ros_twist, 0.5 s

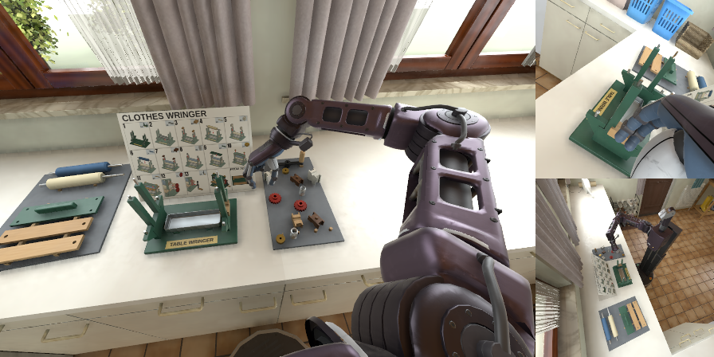R 440 -193 179, -21 10 -97, 35 94 2, 36, tips 12 15 104, 20 63 105, 6 63 105, -8 34 55, -18 33 50. Base. Head -28 46. Camera 122 -41 562, 61 -32 -72, -47 -88 0

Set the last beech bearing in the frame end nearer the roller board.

twist: {linear: {x: -0.090, y: -0.150, z: -0.155}, angular: {x: 0.00, y: 0.05, z: 0.04}}
gripper: {position: 0.036}
thumb: {thumb_x: 0.000, thumb_y: 0.000, thumb_z: 0.000}
index: {index_x: 0.000, index_y: 0.000, index_z: 0.000}
middle: {middle_x: 0.000, middle_y: 0.000, middle_z: 0.000}
ring: {ring_x: 0.000, ring_y: 0.000, ring_z: 0.000}
little: {little_x: 0.000, little_y: 0.000, little_z: 0.000}
cmd_vel: {linear: {x: 0.000, y: 0.000}, angular: {z: 0.000}}
head: {pan: 0.00, tilt: 0.00}
